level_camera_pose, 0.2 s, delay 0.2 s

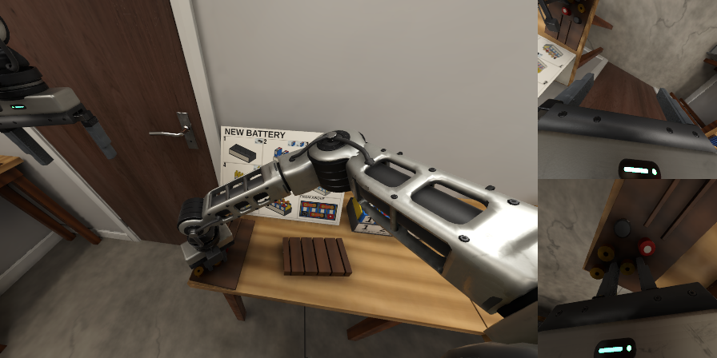R -146 507 215, 0 100 0, 82 0 57, 31. L -393 211 305, 0 100 0, -98 0 -17, 110. Base. Camera 532, 0 67 74, 100 0 0
R464627304500600500582500557031 L402553326500600500402500483110 B500500500

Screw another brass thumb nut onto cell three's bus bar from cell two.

R464627304500600500582500557013
